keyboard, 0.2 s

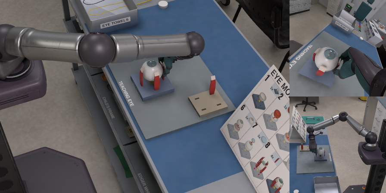R 59 1224 1218, -16 98 -8, -37 1 93, 8, tips 15 29 124, 16 60 126, 7 45 63, -10 42 56, -22 42 51. Base. Camera 1295, 0 75 67, 100 1 0

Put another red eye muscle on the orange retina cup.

> x8 thumb -1 -11 3 index -2 11 4
